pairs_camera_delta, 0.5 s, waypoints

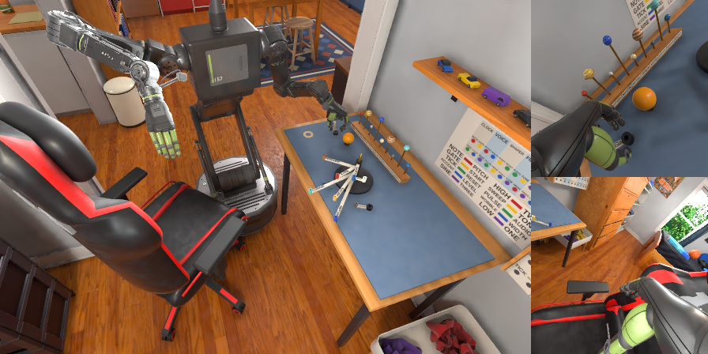R -302 -112 935, 1 67 74, 39 68 -62, 96, tips 15 -12 123, 21 106 124, 4 106 125, -13 107 122, -28 104 102. L 339 -234 1375, 2 72 69, -100 2 1, 38, tips 15 -20 125, 24 -73 125, 6 -73 125, -10 -40 66, -21 -39 59. Base. Camera 1604, -1 -67 -74

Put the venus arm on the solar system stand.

R: position x=+0 y=+0 z=+0 rotation rx=+0.1 ry=+0.0 rz=+0.0 thumb thumb_x=+0 thumb_y=+0 thumb_z=+0 | L: position x=+0 y=+5 z=+4 rotation rx=+0.0 ry=+2.5 rz=+2.8 grip=-3 thumb thumb_x=+0 thumb_y=-4 thumb_z=+0 index index_x=+0 index_y=+0 index_z=+0 middle middle_x=+0 middle_y=+1 middle_z=+0 ring ring_x=+0 ring_y=+0 ring_z=-1 little little_x=+0 little_y=+0 little_z=+0 | base forward=+0 left=+0 turn_left=+0.0
